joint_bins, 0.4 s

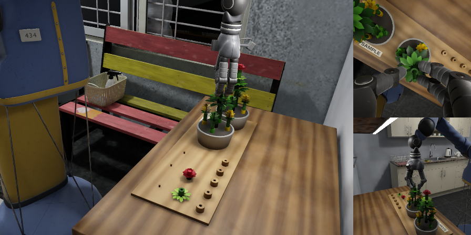R joints 126 -10 -119 79 -61 41 -136, 751 272 211, 0 0 -100, 73 -68 0, 21, tips 0 -22 177, 15 21 178, -15 21 179. Torso joints 588. Base. Camera 1231 -528 571, -56 69 -46, 75 66 8

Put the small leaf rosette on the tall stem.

131 149 129 154 130 118 131 43 128 127 128 128 129 128 128 129 128 128 128 128 128
